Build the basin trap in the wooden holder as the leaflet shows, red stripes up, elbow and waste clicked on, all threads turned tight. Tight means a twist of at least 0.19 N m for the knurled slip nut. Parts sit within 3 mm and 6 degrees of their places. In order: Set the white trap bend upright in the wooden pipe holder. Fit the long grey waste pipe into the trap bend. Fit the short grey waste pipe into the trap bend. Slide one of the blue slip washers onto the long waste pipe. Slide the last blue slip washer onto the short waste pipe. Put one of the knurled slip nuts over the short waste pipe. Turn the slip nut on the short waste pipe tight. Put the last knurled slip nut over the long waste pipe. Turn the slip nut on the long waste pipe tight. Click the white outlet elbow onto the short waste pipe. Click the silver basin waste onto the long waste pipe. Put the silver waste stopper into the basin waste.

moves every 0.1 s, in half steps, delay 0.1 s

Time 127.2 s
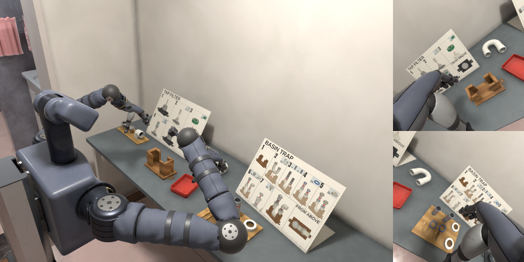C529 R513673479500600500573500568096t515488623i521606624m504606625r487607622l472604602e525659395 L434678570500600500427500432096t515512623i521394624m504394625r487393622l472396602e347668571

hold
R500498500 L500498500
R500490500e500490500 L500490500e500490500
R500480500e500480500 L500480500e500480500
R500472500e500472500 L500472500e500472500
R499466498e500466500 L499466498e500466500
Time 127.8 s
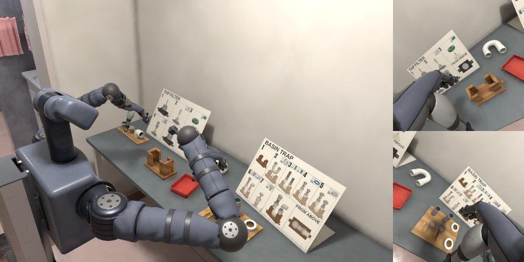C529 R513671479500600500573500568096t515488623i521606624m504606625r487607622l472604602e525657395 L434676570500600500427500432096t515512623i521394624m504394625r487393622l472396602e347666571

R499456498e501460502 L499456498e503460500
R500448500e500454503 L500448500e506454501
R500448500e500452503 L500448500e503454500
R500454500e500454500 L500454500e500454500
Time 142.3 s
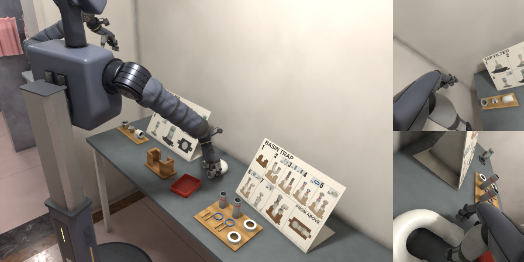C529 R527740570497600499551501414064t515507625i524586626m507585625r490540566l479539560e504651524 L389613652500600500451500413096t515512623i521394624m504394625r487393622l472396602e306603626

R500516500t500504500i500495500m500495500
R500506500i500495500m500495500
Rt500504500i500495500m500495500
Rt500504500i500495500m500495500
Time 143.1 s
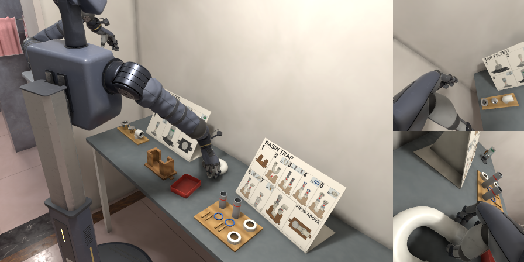C529 R527743570497600499552501414042t515516625i524573626m506572625r490540566l479539560e502652526 L389613652500600500451500413096t515512623i521394624m504394625r487393622l472396602e306603626

Rt500505500i500494500m500495500
Rt500501500i500499500m500499500
Rt501519496i499491498m500492497r500500498l500500499
Rt503538488i498483495m499483493r500500497l501500497
Rt505549479i497476491m499477489
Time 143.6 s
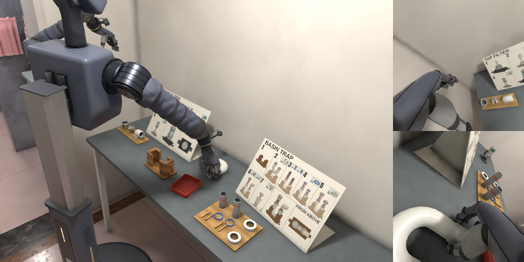C529 R527743570497600499552501414036t515519624i524570626m507569625r490540565l479539559e502652526 L389613652500600500451500413096t515512623i521394624m504394625r487393622l472396602e306603626

Rt505547480r500500497l501501497
Rt505547480i497474491m499475489r500500497
Rr500500497l500500498
Rt505547479m497475489r500500497l500500498
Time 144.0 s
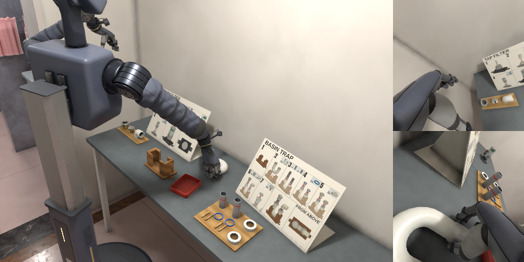C529 R527743570497600499552501414035t515520624i524569625m509569625r490540561l479540556e502652526 L389613652500600500451500413096t515512623i521394624m504394625r487393622l472396602e306603626

hold
Rt507548479r500501497l500501498
R500496500500498500500
R500472500500496500500e519484488
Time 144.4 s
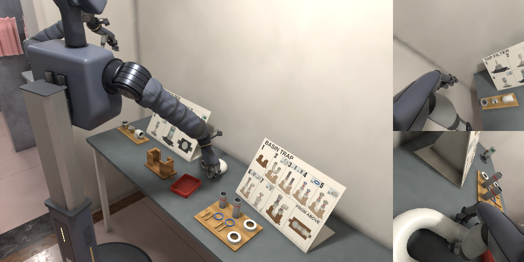C529 R526743570497600499552501414034t514520624i525569625m507569625r490541558l479541553e502652526 L389613652500600500451500413096t515512623i521394624m504394625r487393622l472396602e306603626

R499448498498494501500r500501498l500501498e531476479
R500452497494482502500
R500472497491470502500
R499484498490464503500t507548479r499502499
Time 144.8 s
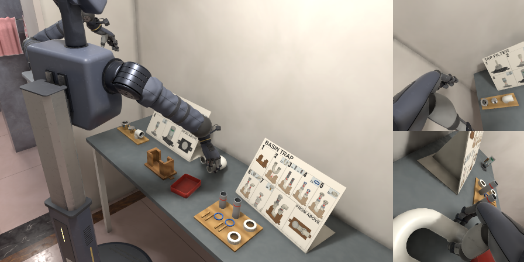C529 R526734570497600495563498422035t515520624i525569625m507569625r490542556l478542551e507648522 L389613652500600500451500413096t515512623i521394624m504394625r487393622l472396602e306603626

R497490500490464503500
R497492500490464503500
R500492500490464503500
R498492501491464502500
